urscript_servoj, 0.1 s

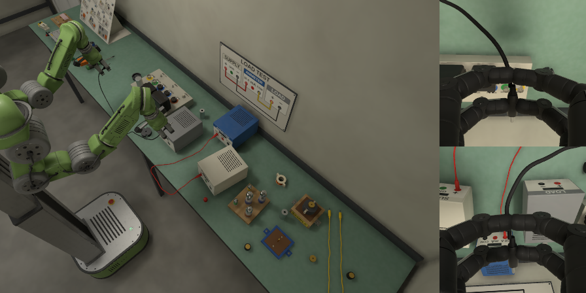R joints 10 -25 91 62 70 -154 -32, 495 -254 288, 23 3 -97, 0 100 3, 0, tips 19 -5 129, 18 4 129, -18 10 129, -18 -10 129. L joints 8 -24 89 64 66 -155 -32, 495 257 288, 23 3 -97, -1 100 3, 0, tips 18 5 129, 18 -5 130, -18 -10 129, -18 10 129. Torso joints 826. Base. Camera 184 -942 1245, 38 41 -83, 74 -67 0
servoj([0.1804, -0.4291, 1.5811, 1.0837, 1.2250, -2.6928, -0.5617]) # right
rq_move(255) # right
set_thumb([0.019, -0.005, 0.129]) # right
set_index([0.018, 0.004, 0.129]) # right
set_middle([-0.018, 0.010, 0.129]) # right
set_ring([-0.018, -0.010, 0.129]) # right
servoj([0.1436, -0.4248, 1.5528, 1.1240, 1.1502, -2.7005, -0.5611]) # left
rq_move(255) # left
set_thumb([0.018, 0.005, 0.129]) # left
set_index([0.018, -0.005, 0.130]) # left
set_middle([-0.018, -0.010, 0.129]) # left
set_ring([-0.018, 0.010, 0.129]) # left
set_torso([0.826])
set_base([0.000, 0.000, 0.0000])

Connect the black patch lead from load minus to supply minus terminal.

servoj([0.1805, -0.4278, 1.5805, 1.0829, 1.2249, -2.6927, -0.5621]) # right
rq_move(254) # right
set_thumb([0.019, 0.017, 0.110]) # right
set_index([0.018, -0.028, 0.098]) # right
set_middle([-0.018, -0.022, 0.100]) # right
set_ring([-0.018, 0.022, 0.100]) # right
servoj([0.1435, -0.4238, 1.5524, 1.1232, 1.1501, -2.7004, -0.5612]) # left
rq_move(254) # left
set_thumb([0.018, -0.017, 0.109]) # left
set_index([0.018, 0.027, 0.098]) # left
set_middle([-0.018, 0.022, 0.099]) # left
set_ring([-0.018, -0.022, 0.100]) # left
set_base([-0.004, -0.058, 0.0001])
